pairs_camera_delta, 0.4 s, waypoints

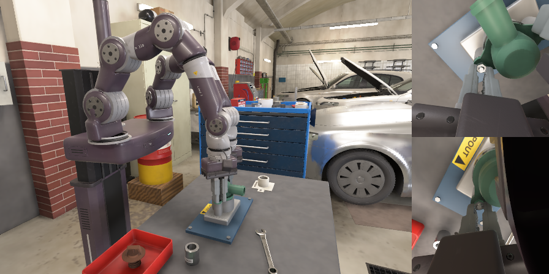R 40 180 714, 2 97 23, 93 -10 35, 12. L 69 155 815, 1 97 23, -93 10 -36, 12. Base. Camera 433, -2 -97 -23

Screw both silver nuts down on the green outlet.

R: position x=-10 y=+0 z=+1 rotation rx=+0.7 ry=+52.7 rz=+12.9 grip=-12 | L: position x=+9 y=+0 z=-1 rotation rx=+0.8 ry=+52.7 rz=+12.0 grip=-12 | base forward=+0 left=+0 turn_left=+0.0
